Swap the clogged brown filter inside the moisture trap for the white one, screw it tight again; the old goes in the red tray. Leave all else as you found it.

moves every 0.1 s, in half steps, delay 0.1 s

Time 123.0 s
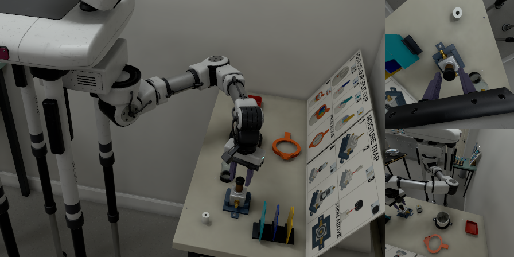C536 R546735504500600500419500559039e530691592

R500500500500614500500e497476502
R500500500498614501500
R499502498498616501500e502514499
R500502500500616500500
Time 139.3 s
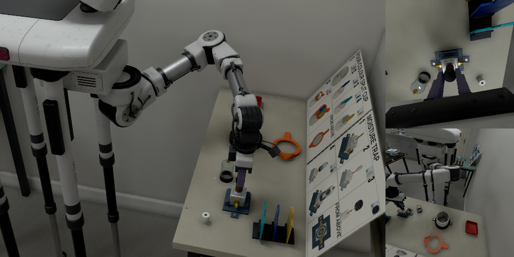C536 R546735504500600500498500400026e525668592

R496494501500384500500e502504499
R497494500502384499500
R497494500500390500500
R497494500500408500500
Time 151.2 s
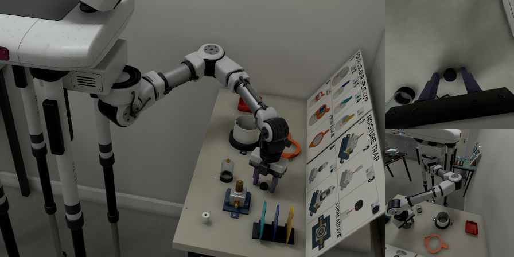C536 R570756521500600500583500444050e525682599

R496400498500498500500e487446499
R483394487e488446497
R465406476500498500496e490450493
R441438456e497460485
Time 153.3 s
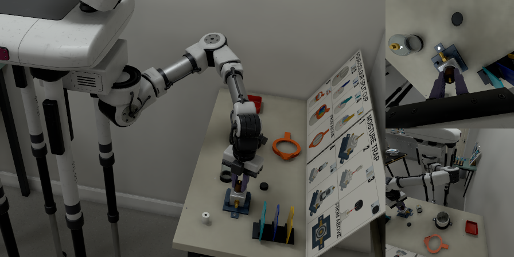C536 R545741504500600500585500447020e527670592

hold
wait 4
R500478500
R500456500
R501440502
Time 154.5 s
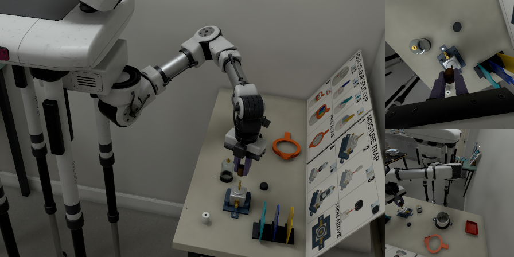C536 R546726508500600500585500447020e523665594

R518490600
R519498608
R517498609e430514568
R517500609e428500557
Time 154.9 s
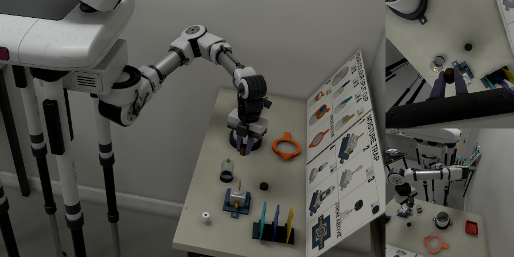C536 R550724529500600500585500447020e512671609

R518500610501502502500e429502552
R518502610e434510545
R520502609e438516540
R519500608e441516535
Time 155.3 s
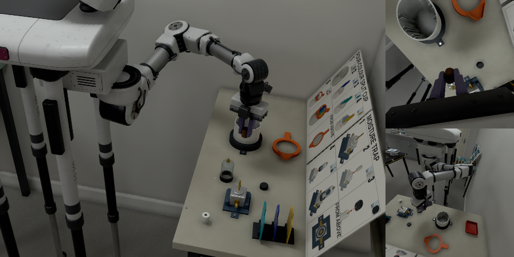C536 R553724549500600500584500446020e498673620

R519500608e445516530
R518500610500500500500e449512525
R518502610
R519500608
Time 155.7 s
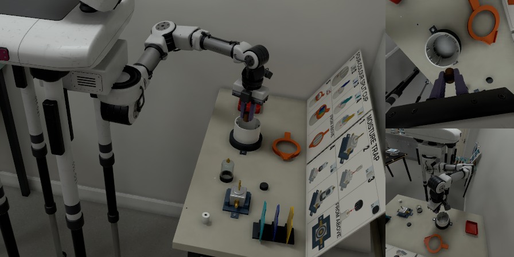C536 R558724575500600499584500446020e486676626

R519500608
R519500608e473506510
R519502608e480504507
R519500608e486504505
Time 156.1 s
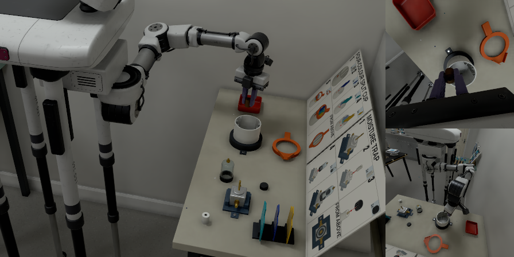C536 R562724597500600499584500446020e479679629

R517502609500502500500e492506503
R518502610e498504501
R519504608e504504499
R519514602
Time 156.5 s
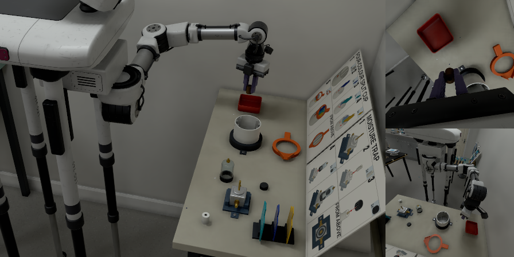C536 R566724620500600499583500445020e477680630

R516530594
R513554572
R510572547e507532503
R506574523
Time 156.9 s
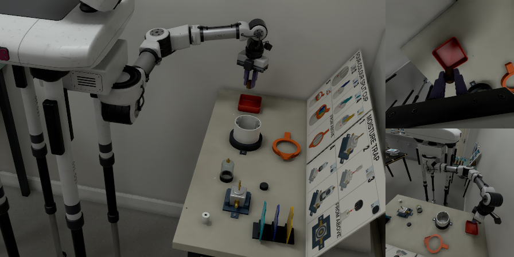C536 R569732638500600499583500445020e479684630

R503558508
R500532500500502500500
R500510500
R500500500500500500500
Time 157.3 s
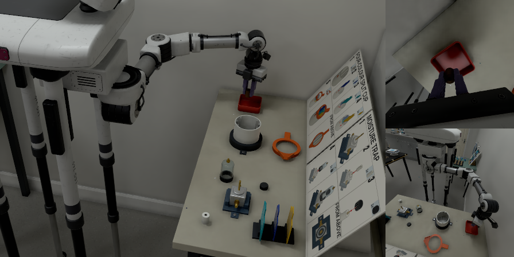C536 R569742640500600500583500444020e480690631

hold
R502502499
R514514499
R527530500
R526548501
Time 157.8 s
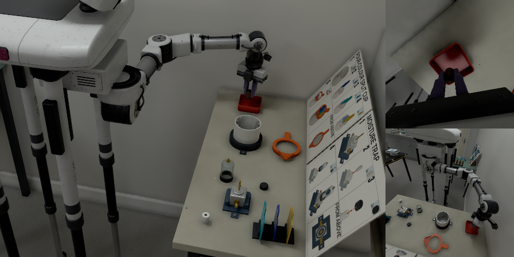C536 R571744640500600500583500444020e481691630

R513554501e510524497
R503544500e500518500
R500528500500500500521e500508500
R500514500500500500500e500504500
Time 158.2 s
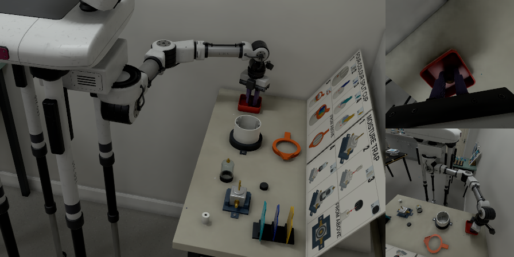C536 R574753640500600500583500445020e484695629

Re500502500
hold
hold
hold
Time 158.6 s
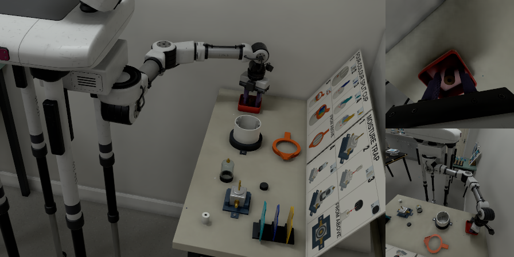C536 R574754640500600500583500445041e484696629

R500500500
hold
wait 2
R500474500
R500446500
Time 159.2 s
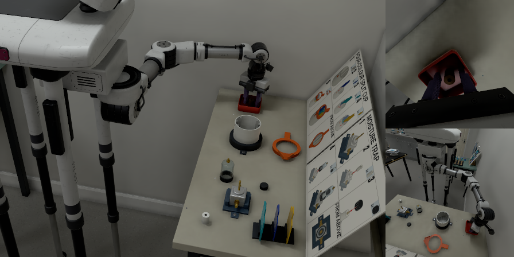C536 R574754640500600500583500445041e484696629

R499416496
R496400488500502500500e500446497
R492394471500504500500e493442497
R483402453500504500500e484448499
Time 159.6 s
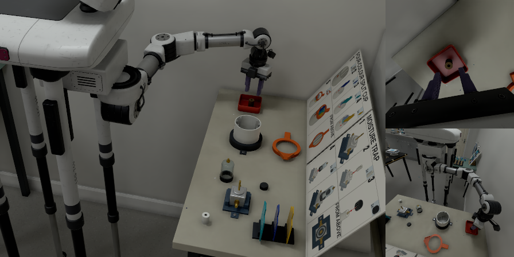C536 R573736638500600500583500444041e484688629

R474432427500504500500e475466503
R468464405500504500500e472480506
R464486393500504500500e473494507
R463496391498504501500e479496505
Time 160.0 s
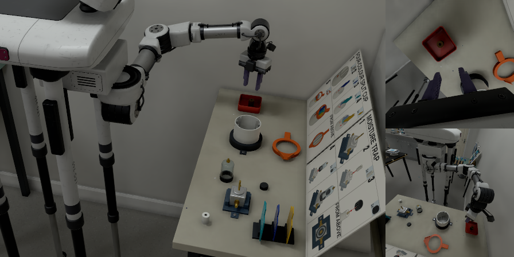C536 R568724622501600501581500441041e479680630

R463500391498504501500e485496503
R465500390498504501500e491494501
R463500388498504501500e502494499
R463502388498504501500e508494497
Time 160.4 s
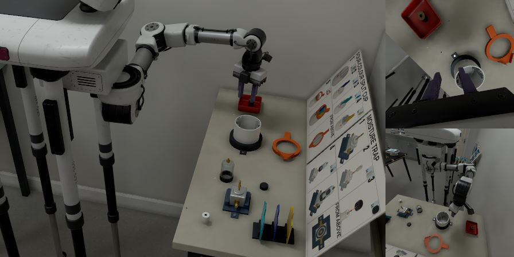C536 R560723599500600501579500439041e476679630

R463502388500504500500e514492495
R463500388500504500500e521490492
R463500388498504501500e532492489
R465500390498504501506e538488485
